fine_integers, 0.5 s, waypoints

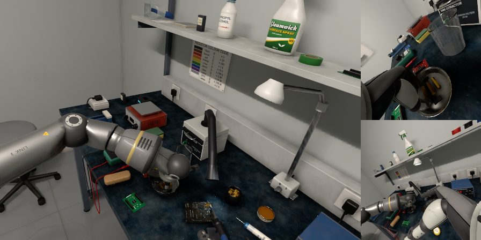R 519 -162 356, -4 90 -44, 100 4 -2, 81, tips 13 -10 103, 18 89 104, 3 90 105, -11 90 102, -24 88 86. L 753 201 27, 0 0 -100, -4 -100 0, 19, tips 13 -18 104, 13 -62 106, 6 -37 62, -8 -33 55, -18 -33 50. Camera 410 -266 646, 56 66 -50, 80 -60 10
51861,-16179,35582,-15082,-15483,-9189,8060,1252,-1035,10329,1775,8898,10427,330,8962,10528,-1055,8989,10218,-2367,8784,8576,75315,20103,2657,-31363,575,-40,1901,1251,-1756,10449,1257,-6177,10581,552,-3658,6223,-840,-3336,5527,-1833,-3253,5015

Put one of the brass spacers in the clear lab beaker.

51887,-16159,35553,-15076,-15481,-9182,8060,1252,-1034,10330,1776,8898,10428,330,8961,10529,-1056,8989,10218,-2367,8784,8577,75305,20079,2518,-31343,619,-64,86,1243,-2178,10447,1325,-5448,10514,553,-3655,6020,-840,-3436,5327,-1733,-3353,4815
